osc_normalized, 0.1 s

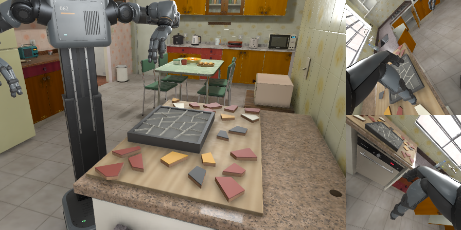R 393 -332 179, 0 -1 -100, 81 59 -1, 96, tips 17 -13 122, 29 106 123, 6 107 125, -13 40 67. L 433 240 260, 0 1 -100, -70 71 0, 96, tips 17 13 122, 29 -106 123, 6 -107 125, -13 -40 67. Base. Camera 1396 -243 414, -80 47 -36, 50 87 2

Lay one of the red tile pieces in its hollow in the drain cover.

[0.000, 0.000, 0.000, 0.000, 0.000, 0.000, -1.00, 0.000, 0.000, 0.000, 0.000, 0.000, 0.000, 0.000, 0.000, 0.000, 0.000, 0.000, 0.000, 0.000, 0.000, 0.000, 0.000, 0.000, 0.000, -1.00, 0.000, 0.000, 0.000, 0.000, 0.000, 0.000, 0.000, 0.000, 0.000, 0.000, 0.000, 0.000, 0.172, -0.001, -0.026]
